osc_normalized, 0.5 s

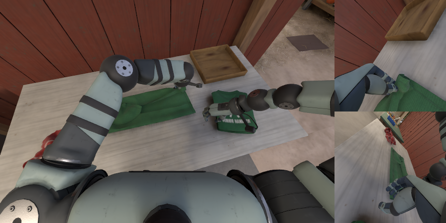R 352 -199 893, 0 0 -100, 25 97 0, 30, tips 12 18 105, 18 60 106, 3 60 105, -11 61 102. L 579 -72 840, 1 -1 -100, -100 -4 -1, 0, tips 10 -33 106, 15 -43 105, 3 -43 106, -11 -38 102. Base. Head 0 62. Camera 119 -2 1411, 47 0 -88, 0 -100 0

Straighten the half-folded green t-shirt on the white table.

[0.000, 0.000, 0.000, 0.000, 0.000, 0.000, 0.26, 0.000, 0.000, 0.000, 0.000, 0.000, 0.000, 0.000, 0.000, 0.000, 0.000, 0.000, 0.000, -0.053, -0.011, -0.052, -0.001, 0.006, 0.005, 1.00, 0.000, 0.000, 0.000, 0.000, 0.000, 0.000, 0.000, 0.000, 0.000, 0.000, 0.000, 0.000, 0.000, 0.000, 0.000, 0.000, 0.000]
